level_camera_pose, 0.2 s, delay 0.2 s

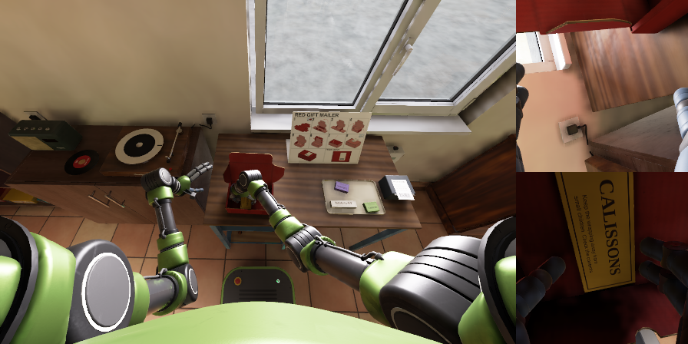R -68 911 392, 15 99 -1, 99 -15 -6, 66, tips 0 -42 146, 12 41 147, -12 41 147. L -247 752 433, 58 53 62, -36 85 -39, 126, tips 0 75 145, 12 -74 147, -12 -74 147. Base. Head 0 58. Camera 946, 0 85 53, 100 0 0
R483728348515599499599485494066t500500500i500500500m500500500 L438688358558553562464585461126t500500500i500500500m500500500 B500500500 E500500

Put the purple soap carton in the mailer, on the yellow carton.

R488713348514599501599486492066i500501500
